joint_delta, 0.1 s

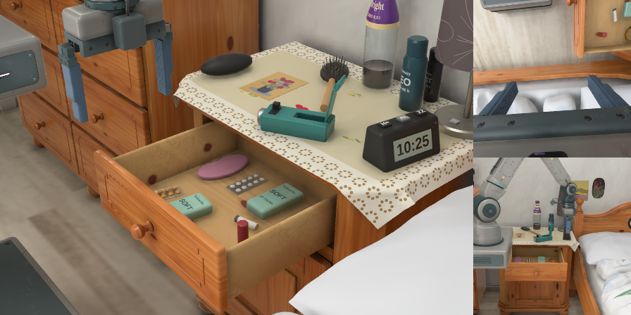R joints -30 28 -5 114 4 39 23, 473 199 390, 0 0 -100, 0 100 0, 110. Torso joints 487. Camera 1152 -147 734, -69 53 -50, 62 78 -2

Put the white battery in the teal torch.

R500500500500500500500495
